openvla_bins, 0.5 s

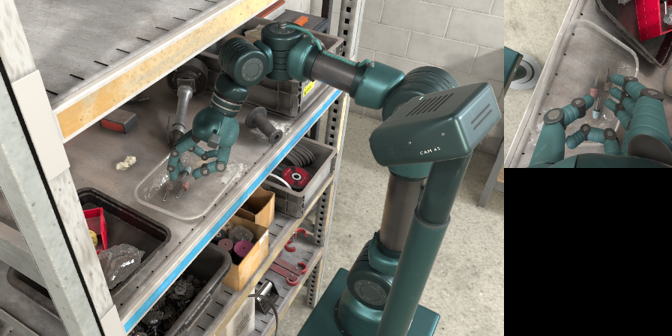R -113 10 981, -39 83 39, -92 -34 -18, 21, tips 0 0 139, 35 43 147, 12 43 147, -12 36 147, -35 -22 97. Camera 688, 0 -76 -65

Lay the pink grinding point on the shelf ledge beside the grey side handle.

121 147 140 127 128 125 43 128 128 128 128 128 128 128 128 128 128 128 128 128 128 128
